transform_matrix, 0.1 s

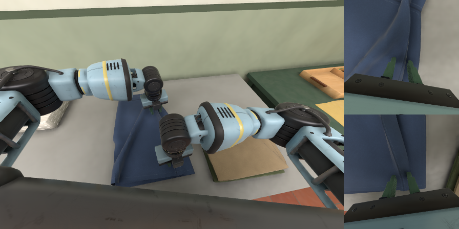R 326 11 21, -5 -2 -100, 39 -92 -1, 28. L 566 121 26, 13 6 -99, 43 -90 0, 31. Base. Head 5 52. Camera 198 6 477, 61 5 -79, 9 -100 0
right matrix: 0.920 0.389 -0.052 0.326 0.389 -0.921 -0.016 0.011 -0.054 -0.006 -0.999 0.021; gripper: 0.028
left matrix: 0.896 0.426 0.129 0.566 0.422 -0.905 0.057 0.121 0.140 0.004 -0.990 0.026; gripper: 0.031
base: 0.000 0.000 0.000
head: 0.087 0.908

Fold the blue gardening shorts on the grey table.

right matrix: 0.920 0.389 -0.052 0.326 0.389 -0.921 -0.016 0.011 -0.054 -0.006 -0.999 0.019
left matrix: 0.896 0.425 0.128 0.566 0.422 -0.905 0.057 0.121 0.140 0.003 -0.990 0.025
